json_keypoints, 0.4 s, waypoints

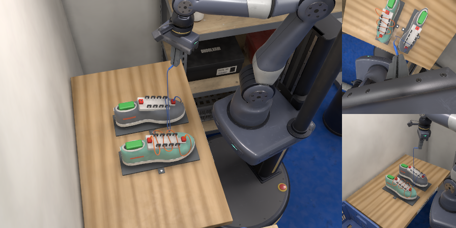R 314 -121 376, 14 3 -99, 43 -90 4, 2. Base. Camera 706 562 1239, -27 -49 -83, -88 48 0
{"arm": {"points": [297.7, -124.5, 494.8, 309.5, -111.4, 375.6, 319.0, -131.3, 376.4]}, "base": [0.0, 0.0, 0.000]}

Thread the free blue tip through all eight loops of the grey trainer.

{"arm": {"points": [289.9, -131.2, 373.3, 310.8, -128.4, 254.7, 326.0, -140.6, 258.8]}}
